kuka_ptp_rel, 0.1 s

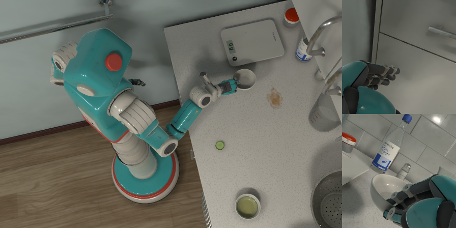R joints 2 13 6 115 -10 -50 49, 393 -243 981, 62 5 -79, 65 -60 47, 0, tips 9 27 82, 15 37 83, 3 37 83, -6 26 38, -14 26 34. L joints -12 32 -44 69 15 30 79, 186 83 772, 16 -88 -45, -97 -21 7, 63, tips 10 8 81, 14 -69 82, 3 -70 83, -8 -70 80, -19 -69 68. Torso joints 445. Camera -119 -518 2201, 21 28 -94, 67 -74 -7

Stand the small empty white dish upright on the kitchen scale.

R: PTP_REL {A1 1.80, A2 0.63, A3 -0.79, A4 -1.58, A5 1.07, A6 -0.06, A7 -0.52}
